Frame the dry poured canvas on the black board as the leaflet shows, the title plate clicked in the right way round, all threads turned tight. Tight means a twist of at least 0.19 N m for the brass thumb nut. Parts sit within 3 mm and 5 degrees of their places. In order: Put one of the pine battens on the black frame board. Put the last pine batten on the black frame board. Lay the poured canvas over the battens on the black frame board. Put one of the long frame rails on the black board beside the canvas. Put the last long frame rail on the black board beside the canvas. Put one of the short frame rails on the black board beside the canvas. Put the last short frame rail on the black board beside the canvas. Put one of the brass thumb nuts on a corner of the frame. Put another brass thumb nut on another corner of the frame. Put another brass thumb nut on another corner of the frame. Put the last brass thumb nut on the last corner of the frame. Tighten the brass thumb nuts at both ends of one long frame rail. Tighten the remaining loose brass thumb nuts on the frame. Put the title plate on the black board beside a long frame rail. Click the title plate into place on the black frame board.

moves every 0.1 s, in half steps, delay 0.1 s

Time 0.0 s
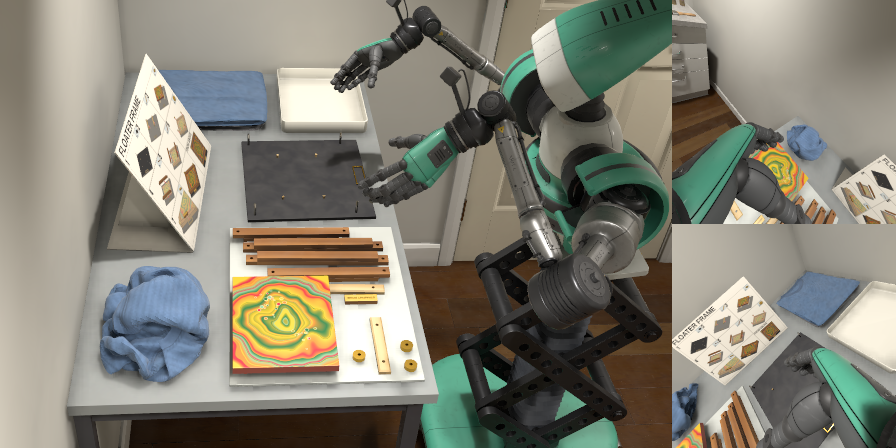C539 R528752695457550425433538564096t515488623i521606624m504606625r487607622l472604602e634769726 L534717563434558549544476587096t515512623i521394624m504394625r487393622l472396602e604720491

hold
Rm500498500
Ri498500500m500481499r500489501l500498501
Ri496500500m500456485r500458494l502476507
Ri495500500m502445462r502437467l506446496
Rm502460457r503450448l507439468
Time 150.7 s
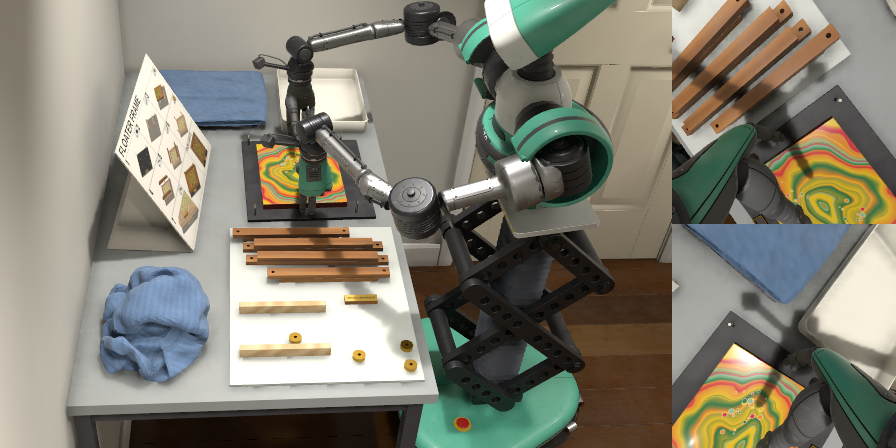C539 R495804718509574433495567574096t515488623i524606624m506606625r490541566l478539559e572743760 L502805662493568573488427567096t515512623i524394624m506394626r490460567l479461559e556753580

R496442444509480519500 L489466413479502511500
R494456428509476523500 L486474401476502514500
R491470425511476523500 L486482401472504516500e508470444
R491480423514476524500 L486484401470504518500e510468446
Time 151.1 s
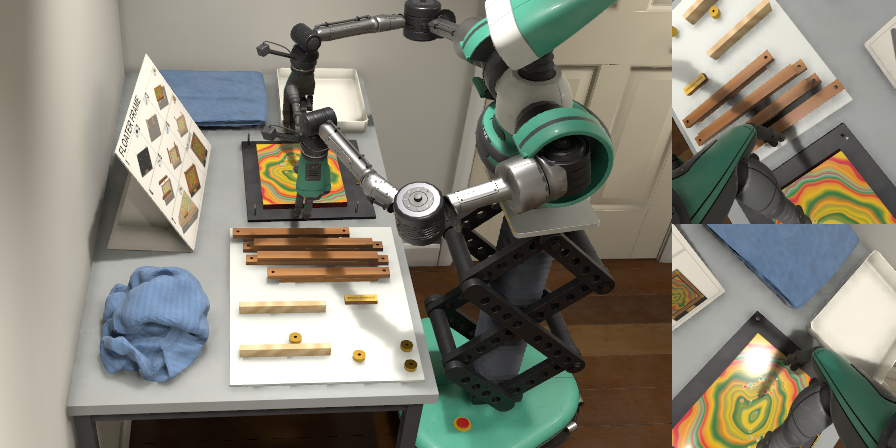C539 R494792708508579439478561576096t515488623i524606624m506606625r490541566l478539559e571741760 L499796644488576563494436576096t515512623i524394624m506394626r490460567l479461559e557748569

R493488424513476522500 L486484401472502518500e514472445
R493490424513476522500 L488484401473502520500e518476447
R493492426515476520500 L492488402471504520500e523480448
R491492426517474520500 L494486404471504520500e527478448
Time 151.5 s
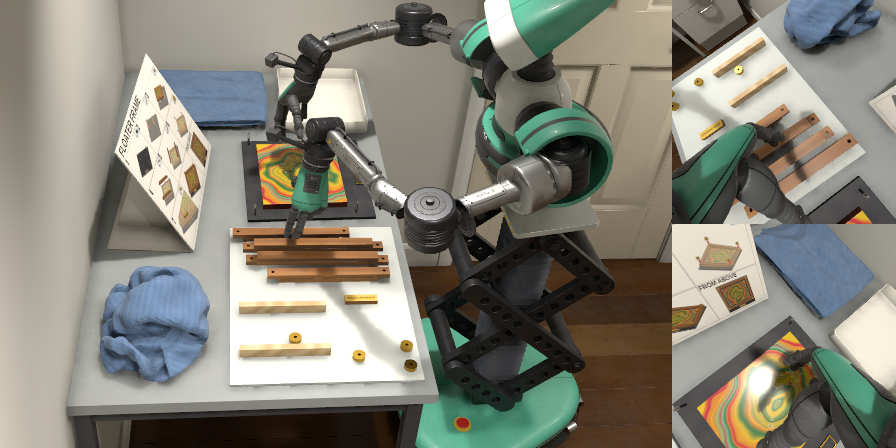C539 R492789692504586448454547575096t515488623i524606624m506606625r490541566l478539559e565743755 L496794622478586547504453588096t515512623i524394624m506394626r490460567l479461559e560742556

R491494426517474518500 L498488403471502522500
R491496426516474516500e459502457 L502488405471502522500
R493498426518472514500e459500453 L506490404471502522500
R491498425518470510500e458500448 L510488404473502524500
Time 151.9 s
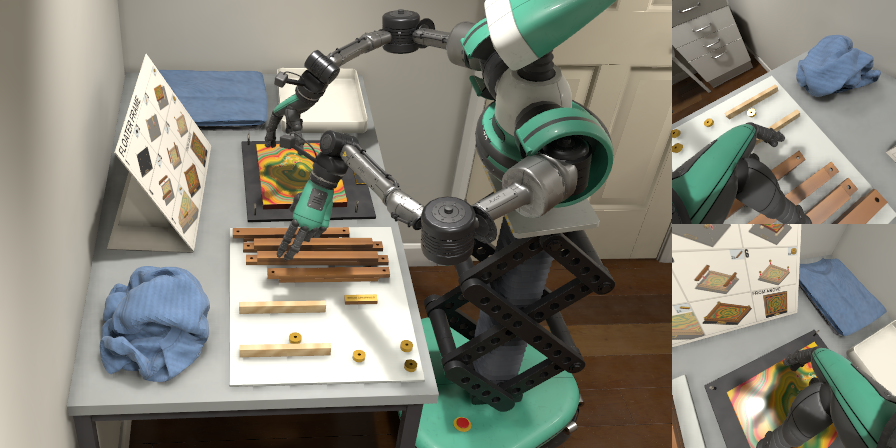C539 R490788678501591459437533570096t515488623i524606624m506606625r490541566l478539559e557744747 L495791603466589530512472595096t515512623i524394624m506394626r490460567l479461559e567738545

R491498425517470508500 L514490405473502524500
R491500426517470506500 L518492402473502524500
R489502427517470504500 L520492402473502524500e561490449
R489504427514468500500 L522492400475502524500
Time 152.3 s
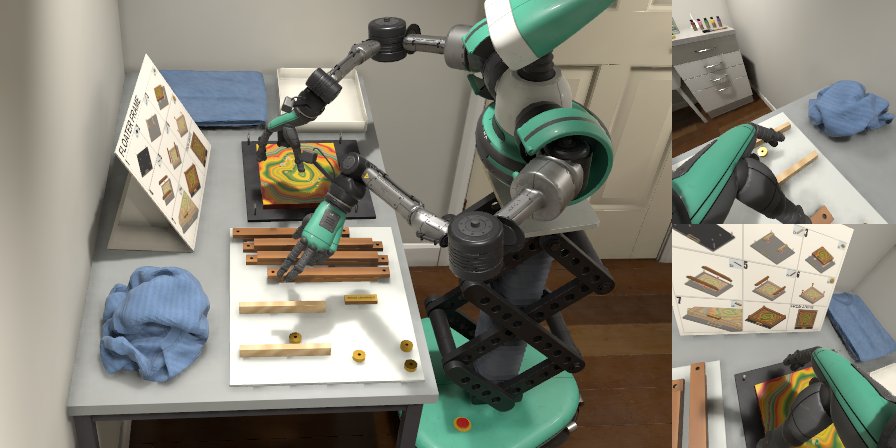C539 R488788662503596472420519557096t515488623i524606624m506606625r490541566l478539559e548744735 L497789581451586513517495598096t515512623i524394624m506394626r490460567l479461559e578736533

R489502427512468498500 L520492400477502524500
R490504429512468496500 L522494400477502524500
R490506429511466494500 L520492402479502523500
R490510429509466493500e483490440 L519494408483502519500
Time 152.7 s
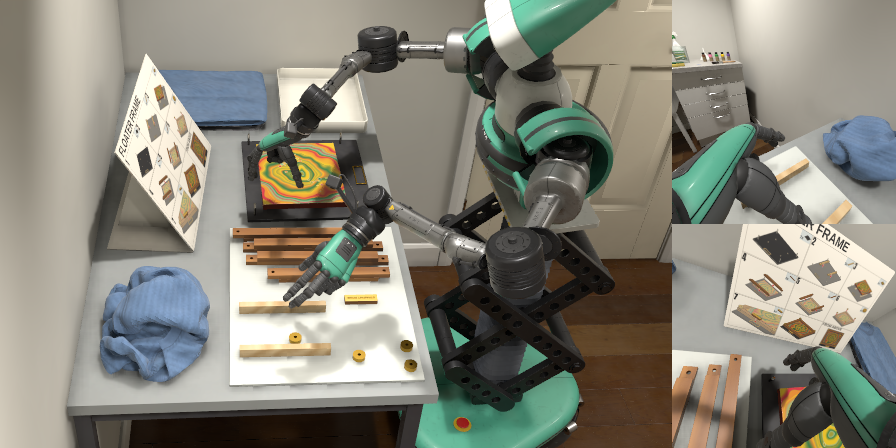C539 R486789645510598486408514536096t515488623i524606624m506606625r490541566l478539559e542744720 L502787556435576498518519597096t515512623i524394624m506394626r490460567l479461559e594735523

R490514429507466493500 L515494423486502516500
R488520431505466491500 L509496454491500509500
R490532433503466490500
R490548445501468490500
